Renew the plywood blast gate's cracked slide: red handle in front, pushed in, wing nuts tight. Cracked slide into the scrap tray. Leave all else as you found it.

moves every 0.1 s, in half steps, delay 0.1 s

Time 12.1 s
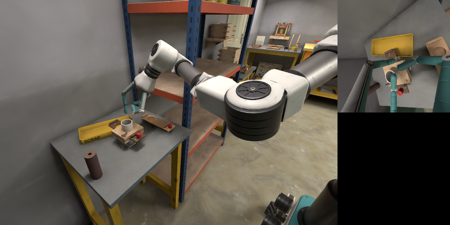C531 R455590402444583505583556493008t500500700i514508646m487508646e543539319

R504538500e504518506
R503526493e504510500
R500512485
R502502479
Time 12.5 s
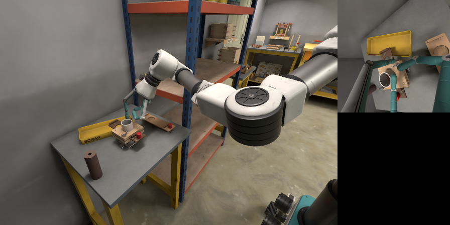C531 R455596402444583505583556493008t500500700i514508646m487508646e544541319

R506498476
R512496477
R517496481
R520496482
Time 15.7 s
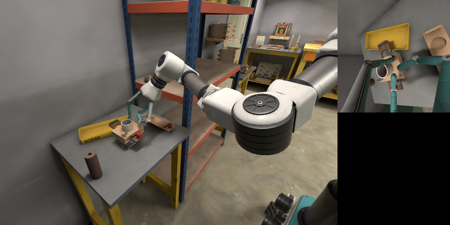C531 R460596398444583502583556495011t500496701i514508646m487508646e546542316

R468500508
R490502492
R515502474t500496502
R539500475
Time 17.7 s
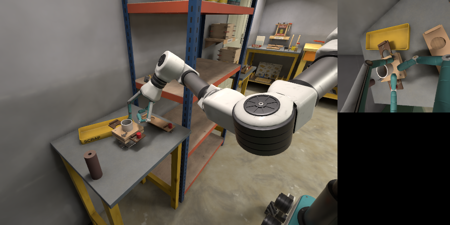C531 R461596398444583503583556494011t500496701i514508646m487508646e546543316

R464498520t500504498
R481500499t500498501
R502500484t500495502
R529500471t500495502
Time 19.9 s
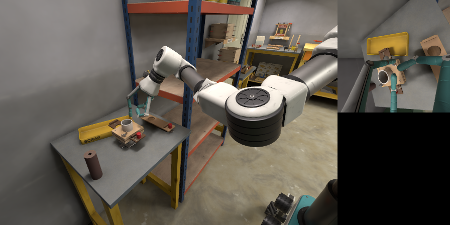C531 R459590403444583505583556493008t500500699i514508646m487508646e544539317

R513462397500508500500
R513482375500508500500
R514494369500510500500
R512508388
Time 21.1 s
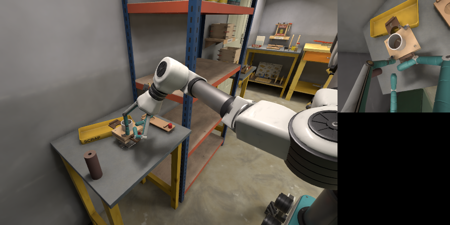C531 R462595374445583509582556487008t500500699i514508646m487508646e560541296

R497500523
R492498520
R488496519
R483496515t500498501
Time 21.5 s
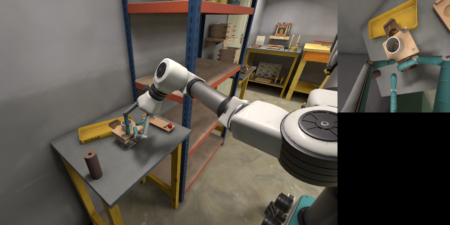C531 R461596377444583509582556488009t500502699i514508646m487508646e559541298

R481496509t500497502
R485496505t500496502
hold
Rt500495502
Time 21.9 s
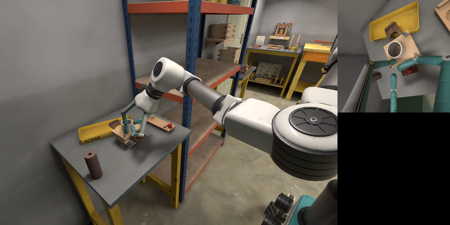C531 R458596379445583509582556487010t500502699i514508646m487508646e556541301

Rt500495502
hold
hold
R486496488
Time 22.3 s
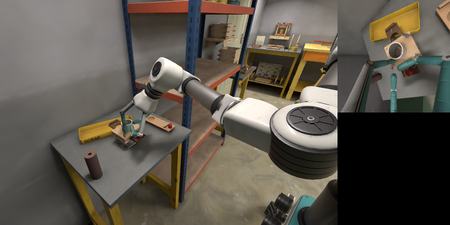C531 R458596379445583509582556487008t500500700i514508646m487508646e556541301

R473496476
R482496460
R501496451
R530496458
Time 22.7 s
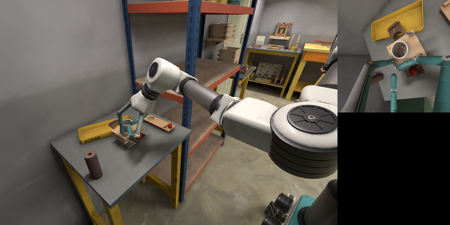C531 R455596376445583509582556487008t500500700i514508646m487508646e556541300

R550496480e527502472
R550498510t500502499
R537498535t500505498
R510498548t500507497
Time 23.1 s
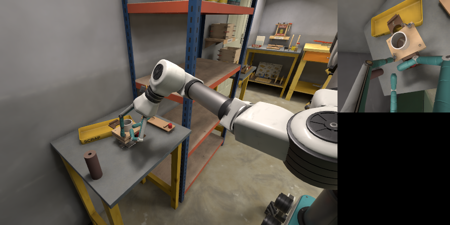C531 R460596373444582509582557488013t500493702i514508646m487508646e560541296

R484496550t500508496
R465498537t500509496
R461498521t500506498
R475500498t500501500
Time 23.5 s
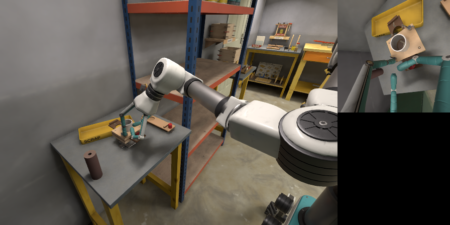C531 R458595374444583506582556489010t500503697i514508646m487508646e557541299

R496502479t500495503
R523504477t500490505e528500470
R544504484t500489506e530502469
R550498506t500494503
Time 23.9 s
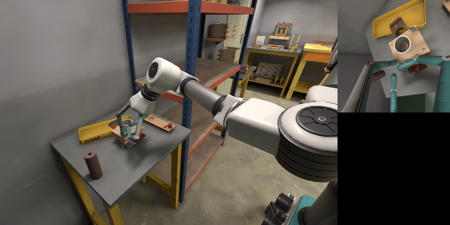C531 R456595373445583508582556487011t500504698i514508646m487508646e558540299

R541496532
R514494549
R489492556
R468492545t500504498
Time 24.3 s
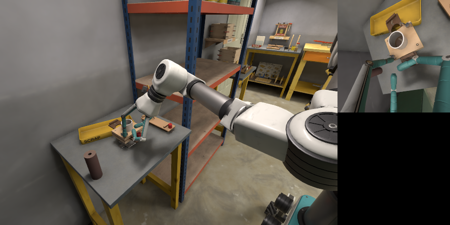C531 R461596372444583507582556488011t500495702i514508646m487508646e560541297

R452498506t500501499
R463498469
R487496449
R521494450t500497501
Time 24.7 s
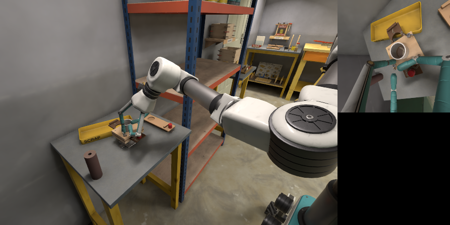C531 R455596377445583509582556487010t500502699i514508646m487508646e556541300

R543494464e532498466
R551496493
R545494523
R521496543t500506498
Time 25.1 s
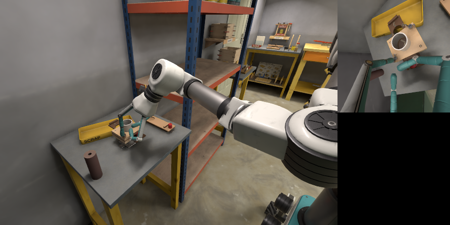C531 R459595372444583509582556487012t500495701i514508646m487508646e560540296

R492496551t500507498
R468498534t500507498
R458498517t500507498
R468502493
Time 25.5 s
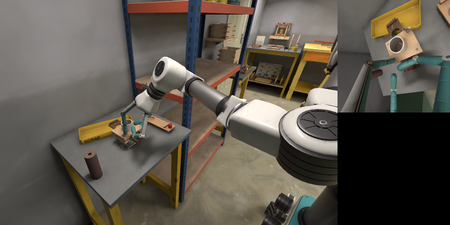C531 R459595375444582507582557488009t500501699i514508646m487508646e558541299

R484504472t500497502
R512502462t500495502
R539498464t500497501e532498464
R551496493t500499500
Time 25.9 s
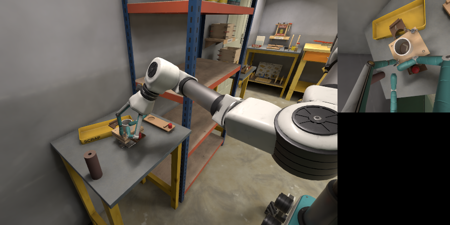C531 R455595374445583509582556487009t500501699i514508646m487508646e557540299

R548494520
R526494541t500505498
R500494552t500506498
R471496538t500505498
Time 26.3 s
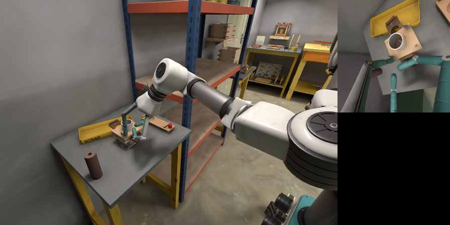C531 R461595374444583508582556488010t500498700i514508646m487508646e560541296

R453496513
R459498485t500498501
R476498470t500495502
R492498468t500494503
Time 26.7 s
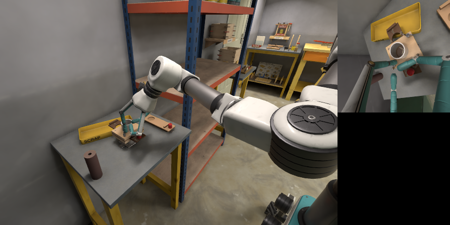C531 R456595378445583509582556487012t500505698i514508646m487508646e556541301

R501496472t500494502
Rt500496502
Rt500497501
hold
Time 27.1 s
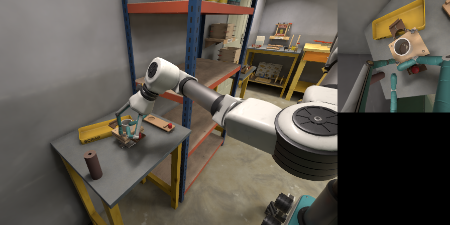C531 R455595375445583509582556487009t500498700i514508646m487508646e557540299

Rt500501500
Rt500502499
hold
Rt500502499
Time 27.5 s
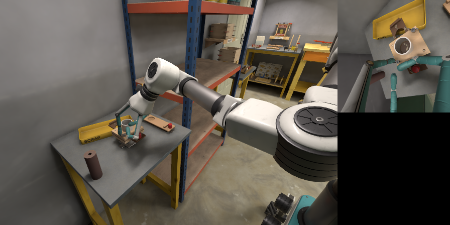C531 R455595374445583509582556487010t500498701i514508646m487508646e557540299

Rt500503499
hold
hold
R518496484t500503499e509496489
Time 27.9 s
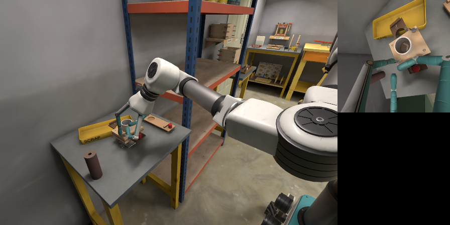C531 R455595374444583509582556487009t500499700i514508646m487508646e557540299

R534496475e521498476
R548496490e520502478
R550496515t500504498
R531498541t500505498
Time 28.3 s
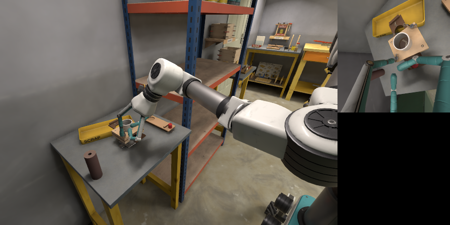C531 R459595372444583509582557488010t500498701i514508646m487508646e561540295

R503498555t500505497
R472498542t500503498
R455498520
R459498489t500499501
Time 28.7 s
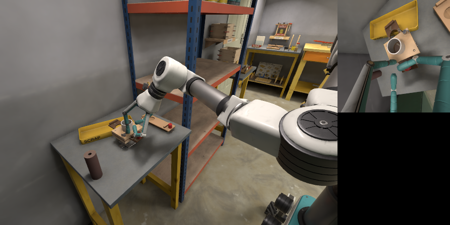C531 R459595378444583509582556488012t500505697i514508646m487508646e556541300

R476498470
R492498468t500496502
R501498472t500494503
Rt500493503
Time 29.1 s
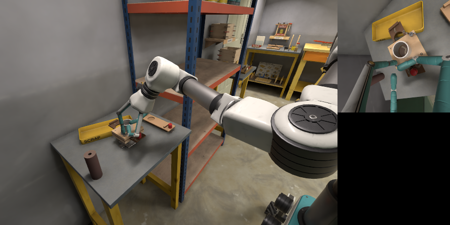C531 R455595376445583509582556487012t500506697i514508646m487508646e557540300

Rt500493503
R499500487t500492504
Rt500492504
Rt500492504
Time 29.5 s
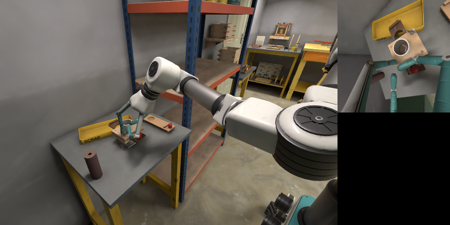C531 R456595375445583509582556487010t500503698i514508646m487508646e557540299

Rt500497501
hold
Rt500501499
Rt500502499
R506496502t500504498
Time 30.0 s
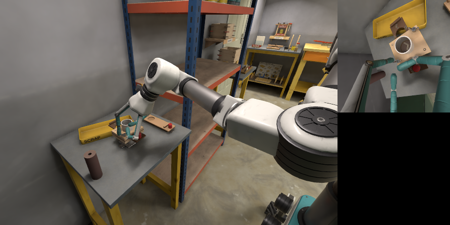C531 R455595374444583509582556487012t500495702i514508646m487508646e557540299

Rt500505498
Rt500505498
R504496500t500506498
Rt500506498
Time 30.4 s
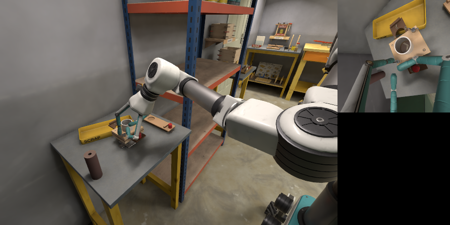C531 R455595374444583509582556487011t500496701i514508646m487508646e557540299

Rt500506498
Rt500506497
Rt500507497
hold
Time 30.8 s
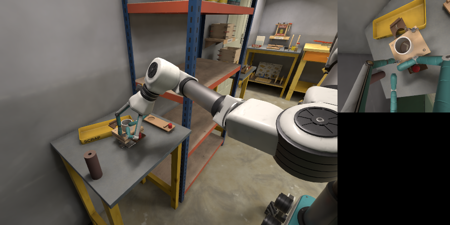C531 R455595374444583509582556487009t500498700i514508646m487508646e557540299

Rt500506498
R511496494t500506498
R527496481
R542496483t500506498e523500477
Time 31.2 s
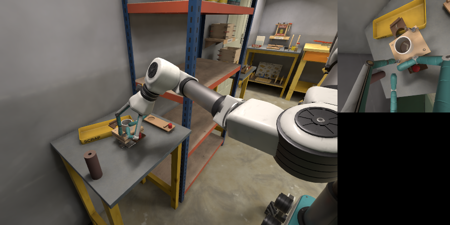C531 R455595374444583509582556487009t500499700i514508646m487508646e557540299

R551496502e517504485
R543496527e500506504
R517498548t500498501e478506528
R486498548t500495502
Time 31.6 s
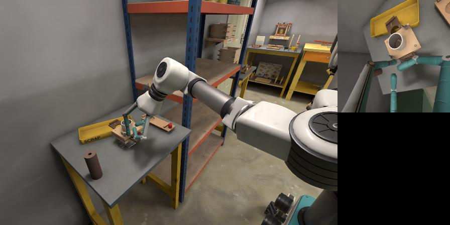C531 R462595375444583509582556487011t500505698i514508646m487508646e560541297

R458498528
R454496502
R466496477
R485496468
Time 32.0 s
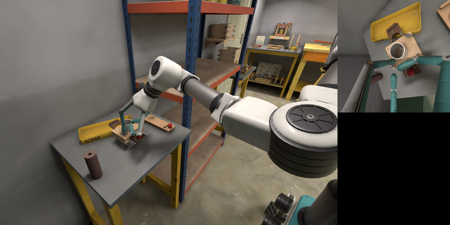C531 R456595378445583509582556487008t500500700i514508646m487508646e556540301

R500496470
R504496480
hold
hold
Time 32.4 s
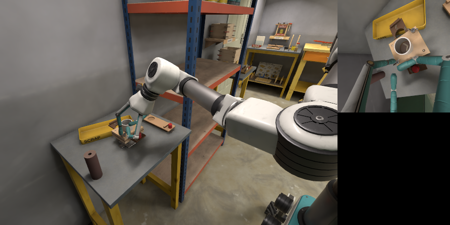C531 R455595374444583509582556487008t500500700i514508646m487508646e557540299

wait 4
R503498499
hold
hold
R503482499
R502464501
R503442514
